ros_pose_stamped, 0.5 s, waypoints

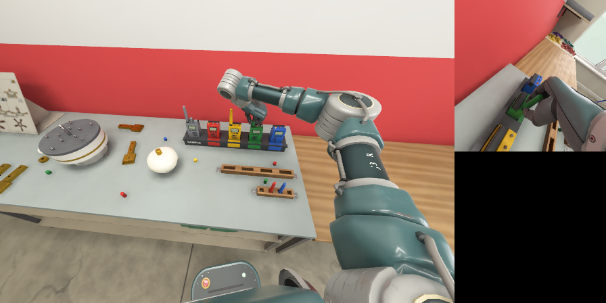R 628 -213 953, 16 -3 -99, -13 -99 1, 1, tips 15 35 124, 17 57 125, 7 45 63, -10 43 56, -22 41 51. Base. Head -9 50. Camera 130 -15 1379, 63 -10 -77, -16 -99 0
pose: {position: {x: 0.6280, y: -0.2125, z: 0.9529}, orientation: {x: 0.994, y: -0.067, z: 0.083, w: 0.009}}
gripper: {position: 0.0014}
thumb: {thumb_x: 0.0151, thumb_y: 0.0347, thumb_z: 0.1236}
index: {index_x: 0.0173, index_y: 0.0574, index_z: 0.1254}
middle: {middle_x: 0.0066, middle_y: 0.0448, middle_z: 0.0631}
ring: {ring_x: -0.0101, ring_y: 0.0425, ring_z: 0.0558}
little: {little_x: -0.0218, little_y: 0.0414, little_z: 0.0510}
base: {forward: 0.0000, left: 0.0000, turn_left: 0.000}
head: {pan: -0.161, tilt: 0.874}

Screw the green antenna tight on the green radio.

pose: {position: {x: 0.6272, y: -0.2127, z: 0.9527}, orientation: {x: 0.989, y: -0.121, z: 0.079, w: 0.012}}
gripper: {position: 0.0000}
thumb: {thumb_x: 0.0185, thumb_y: 0.0490, thumb_z: 0.1186}
index: {index_x: 0.0188, index_y: 0.0429, index_z: 0.1194}
ring: {ring_x: -0.0105, ring_y: 0.0421, ring_z: 0.0562}
little: {little_x: -0.0211, little_y: 0.0405, little_z: 0.0517}
